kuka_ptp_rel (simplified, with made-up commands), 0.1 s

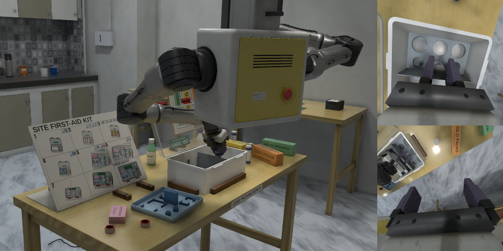R joints 143 83 -122 130 108 -102 48, 333 -389 438, 0 0 -100, 0 -100 0, 94. L joints 64 3 -102 102 43 -58 38, 352 -177 109, 16 -47 -87, -95 -32 0, 26. Torso joints 406. Base. Camera -896 827 588, 81 -54 -23, -55 -83 3

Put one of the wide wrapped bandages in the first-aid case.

L: PTP_REL {A1 -0.21, A2 -0.07, A3 -0.10, A4 -0.24, A5 -0.18, A6 0.15, A7 -0.04}
L: GRIP(0.2)
